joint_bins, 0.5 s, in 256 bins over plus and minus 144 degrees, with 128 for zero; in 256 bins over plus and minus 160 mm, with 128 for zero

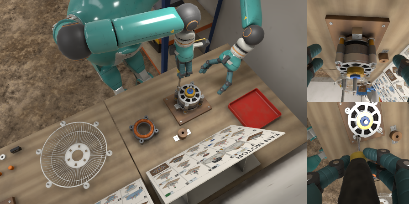R joints 152 48 -98 90 128 -86 94, 468 -22 262, 0 0 -100, 90 -44 0, 15, tips 0 -17 145, 12 15 146, -12 16 146. L joints 123 70 -98 91 -41 62 19, 534 111 125, -12 -56 -82, 97 -23 1, 105, tips 0 61 146, 12 -60 147, -12 -61 147. Torso joints 386. Base. Camera 777 -405 930, -37 29 -88, 66 75 -3

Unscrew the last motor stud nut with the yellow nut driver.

130 128 126 129 129 129 170 1 128 128 128 128 128 128 128 128 128 128 128 128 128 128 128 128 213 128 128 128 128 128 128 128 128 128 128 128 128 128
